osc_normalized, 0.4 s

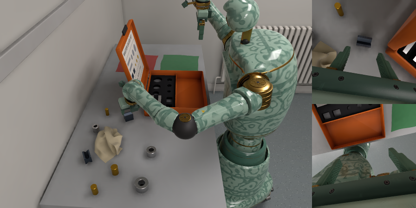R 294 -188 367, 0 0 -100, 0 -100 0, 110. L 630 112 91, 22 -41 -88, -88 -47 0, 63. Base. Camera 413 1018 861, 8 -78 -62, -100 -8 -2

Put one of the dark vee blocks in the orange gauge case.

[0.000, 0.000, 0.000, 0.000, 0.000, 0.000, -1.00, 0.021, -0.035, -0.075, 0.000, 0.000, 0.000, -0.14, 0.000, 0.000, 0.000]
